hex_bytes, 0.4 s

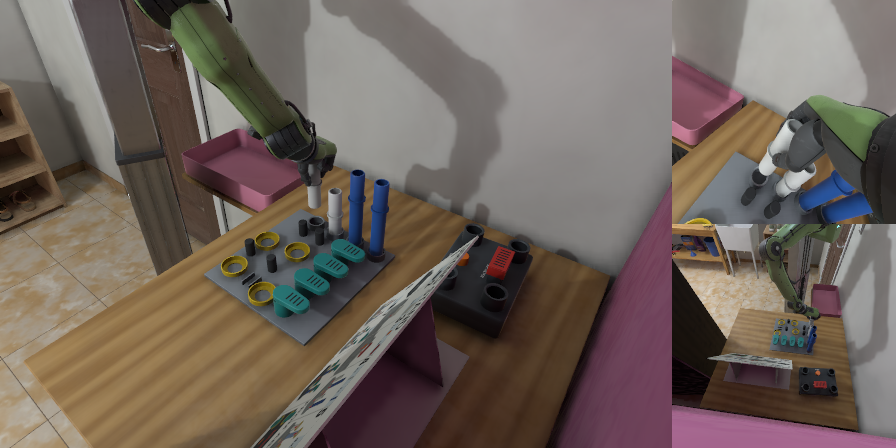R -49 503 829, -5 97 24, 56 -18 81, 23, tips 15 27 124, 24 65 125, 6 65 125, -10 43 56. Base. Camera 662, 0 61 79, 100 0 0

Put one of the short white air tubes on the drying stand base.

7FE7F4801800800800E9680080080080080080080080080080080080080080060B
